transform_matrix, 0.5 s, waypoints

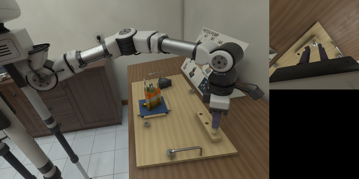R 726 -406 106, 0 0 -100, -77 -64 0, 29. Base. Camera 377 -665 504, 27 81 -52, 90 -41 -17
matrix: 0.638 -0.770 -0.003 0.726 -0.770 -0.638 0.001 -0.406 -0.003 0.002 -1.000 0.106; gripper: 0.029
base: 0.000 0.000 0.000

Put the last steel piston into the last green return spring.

matrix: 0.645 -0.764 -0.002 0.727 -0.764 -0.645 0.000 -0.407 -0.002 0.002 -1.000 0.087
